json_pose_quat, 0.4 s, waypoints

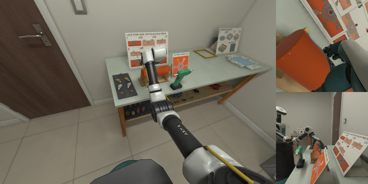R 687 -376 92, -4 -34 -94, 100 -1 -4, 96, tips 15 -10 124, 21 103 125, 4 103 125, -13 104 122, -28 101 104. Base. Camera 164 -33 506, 62 -27 -74, -34 -94 6
{"arm": {"position": [0.687, -0.376, 0.092], "rotation": [0.107, 0.698, 0.694, -0.138], "gripper": 0.096, "thumb": [0.015, -0.010, 0.124], "index": [0.021, 0.103, 0.125], "middle": [0.004, 0.103, 0.125], "ring": [-0.013, 0.104, 0.122], "little": [-0.028, 0.101, 0.104]}, "base": [0.000, 0.000, 0.000]}

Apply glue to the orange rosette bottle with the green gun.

{"arm": {"position": [0.689, -0.363, 0.131], "index": [0.021, 0.102, 0.125], "little": [-0.028, 0.103, 0.104]}}
